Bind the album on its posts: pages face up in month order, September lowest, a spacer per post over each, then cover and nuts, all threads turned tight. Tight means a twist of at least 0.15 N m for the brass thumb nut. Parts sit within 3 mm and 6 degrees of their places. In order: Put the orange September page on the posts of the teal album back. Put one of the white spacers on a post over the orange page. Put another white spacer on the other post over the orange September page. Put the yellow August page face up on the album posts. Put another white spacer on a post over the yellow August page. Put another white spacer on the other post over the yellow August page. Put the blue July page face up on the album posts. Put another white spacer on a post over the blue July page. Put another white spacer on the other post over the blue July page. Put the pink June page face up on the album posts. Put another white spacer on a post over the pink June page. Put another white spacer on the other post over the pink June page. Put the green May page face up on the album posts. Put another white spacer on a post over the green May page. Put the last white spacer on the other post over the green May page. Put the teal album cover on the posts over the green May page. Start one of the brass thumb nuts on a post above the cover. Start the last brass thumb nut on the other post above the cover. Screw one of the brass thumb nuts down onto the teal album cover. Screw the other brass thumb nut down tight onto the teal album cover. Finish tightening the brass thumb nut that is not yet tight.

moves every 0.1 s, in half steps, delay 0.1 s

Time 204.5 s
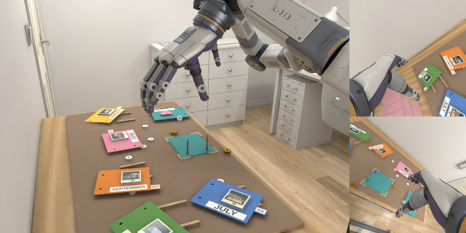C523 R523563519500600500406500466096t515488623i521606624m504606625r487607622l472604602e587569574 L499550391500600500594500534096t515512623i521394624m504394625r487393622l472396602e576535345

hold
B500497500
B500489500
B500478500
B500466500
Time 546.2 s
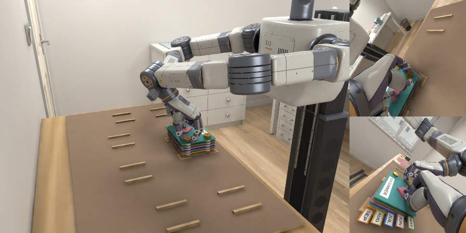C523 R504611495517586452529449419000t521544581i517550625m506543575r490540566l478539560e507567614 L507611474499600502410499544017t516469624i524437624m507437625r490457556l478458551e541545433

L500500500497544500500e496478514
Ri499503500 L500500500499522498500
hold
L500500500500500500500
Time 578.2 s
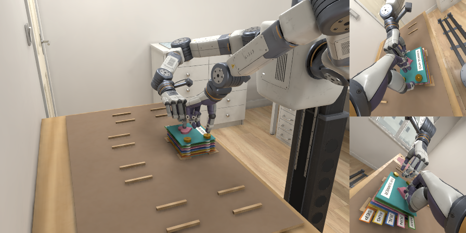C523 R504611495517586452529449419000t521544581i517551625m506543575r490540566l478539560e507568614 L520604478498600500569502428036t515479624i524428626m506428625r490460566l478461560e577503413

L506502501502478499500
L502502499500472500500
L504502499500456500500e504582441
L507502502501442502500
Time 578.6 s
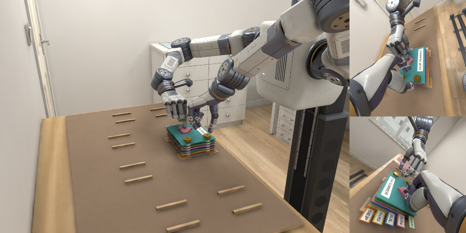C523 R504611495517586452529449419000t521544581i517550625m506543575r490540566l478539560e507568614 L521605478499600500581501441036t515479624i524428626m506428625r490460566l478461560e578514404

L507502502502434503500
L507502505501434502500
L508506507503438500500e454512526
L508512504503444500500e452506533
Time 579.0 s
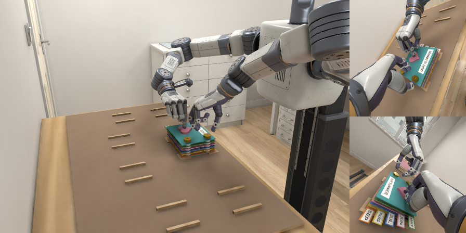C523 R504611495517586452529449419000t521544581i517550625m506543575r490540566l478539560e507568614 L523605479497600501599503488036t515479624i524428626m506428625r490460566l478461560e572522404

L507520502502458499500
L503524500500474500500
L502528499500486500500
L500526500
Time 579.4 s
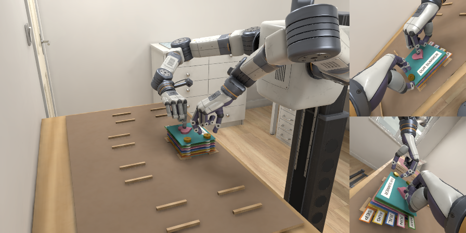C523 R504611495517586452529449419000t521544581i517551625m506543575r490540566l478539560e507568614 L524610480497600501599503510036t515479624i524428626m506428625r490460566l478461560e564525408

L500518500
hold
hold
hold
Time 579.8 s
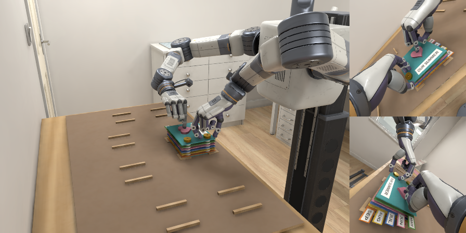C523 R504611495517586452529449419000t521544581i517550625m506543575r490540566l478539560e507568614 L524612480496600501599504511036t515479624i524428625m506428625r490460566l478461560e563527408

hold
L499502498
L499502496t500495500i500506500m500505500
Lt500489500i500512500m500511500
Lt500489500i500513500m500511500
L499502498499500498500t500496499i499502499m500500499
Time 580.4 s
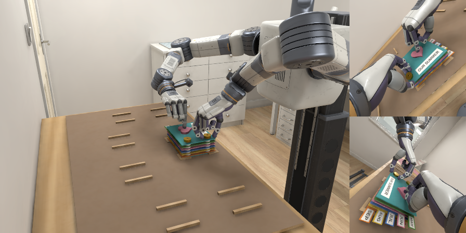C523 R504611495517586452529449419000t521544581i517551625m506543575r490540566l478539560e507568614 L524611479496600501599503511025t515476625i524436626m506435626r490460566l478461560e564526408

Lt501487496i499503498m500502498r500499498l501499498
Lt502477492i498507496m499507496r500500497
L497502500500502500500t502474491i498510496m499509496r500500497l501500497
L496502498500508500500r500500497l500500497
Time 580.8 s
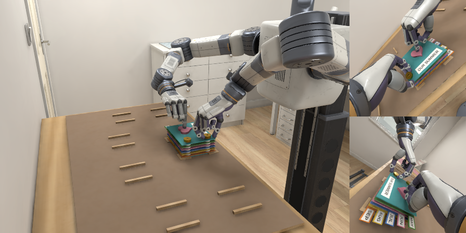C523 R504611495517586452529449419000t521544581i517551625m506543575r490540566l478539560e507568614 L524612480497600501599502510024t515474624i524436625m506435624r490460563l479460558e564526408

L496500498501514502500r500500497
L495500497500522503500r500500497l500500498
L495500497500530503500r500500497l501499498e526494482
L495500497500534503500i499509497l501499498
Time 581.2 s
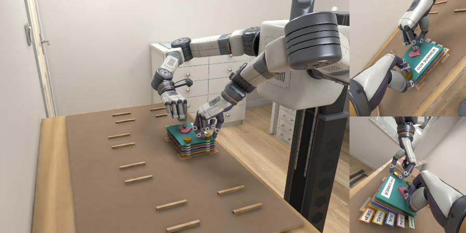C523 R504611495517586452529449419000t521544581i517550625m506543575r490540566l478539560e507568614 L524612479498600501600502496023t519474624i523436624m505435624r490460560l479460554e567526405

Ri499503500 L494500499500534503500r500499497l500499498
L494500499500534503500l500500498
L494500499500534503500l500499498
L494500499500534503500t495475492r499499499e523500484
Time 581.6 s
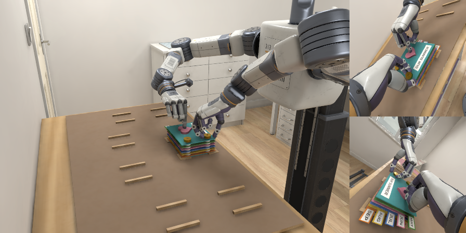C523 R504611495517586452529449419000t521544581i517550625m506543575r490540566l478539560e507568614 L524612480498600502595503470022t524474624i523437624m505435624r490459557l479459552e573525402

L495500497500534503500l500499499e525512480
L493500495500534503500r500498499e525518477
Ri499503500 L493502495500534503500i499507498e521514481
L493502495500536503500t492477492e517508486
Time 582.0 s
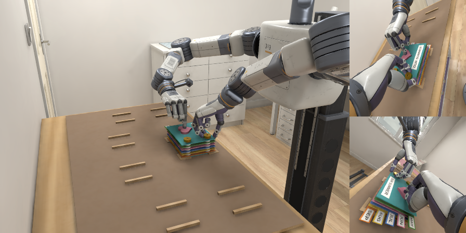C523 R505611495517586452529449419000t521544581i517550625m506543575r490540566l478539560e507568614 L525612480498600503587503451020t527472624i523438624m505435624r490457556l478458551e577527398

L493502495500536503500e515504490
L493502495500534503500m501508497e511502494
L492500493500534503500t490479493e506498501
L491500495500532503500e504496499
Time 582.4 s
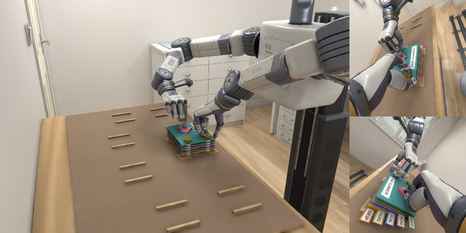C523 R504611495517586452529449419000t521544581i517550625m506543575r490540566l478539560e507568614 L525612480499600503571503430016t531469623i523440623m505435624r490457556l478458551e579527397

L491500495500530503500e502500499
L492500496500524503500t487477492i499509497m500512496e502506496
L491498495500518503500i499509498e502508496
Le502506499
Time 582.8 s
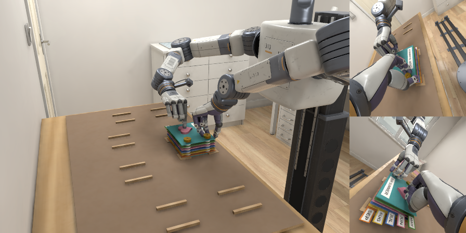C523 R504611495517586452529449419000t521544581i517550625m506543575r490540566l478539560e507568614 L525612480499600503560503420012t533467622i523443623m505436624r490457556l478458551e579528397

hold
L491500495500502503500
hold
hold
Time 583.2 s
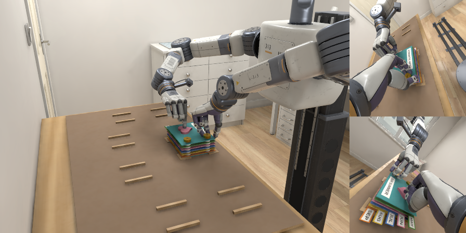C523 R504611495517586452529449419000t521544581i517551625m506543575r490540566l478539560e507568614 L525612480499600504559504420012t534467622i523443624m505437624r490457556l478458551e579528397

Lt491480493i499506498
Lt489485496i499502499m501507498r500501502l500501501
Lt487498500i500494501m501500500r500501503l501501503
Lt487508502i501489502m501495501r500502508l501502507
Lt486510502i501489501m501494501r500501505l500501504
L492500493t484511502i501489501m501495501
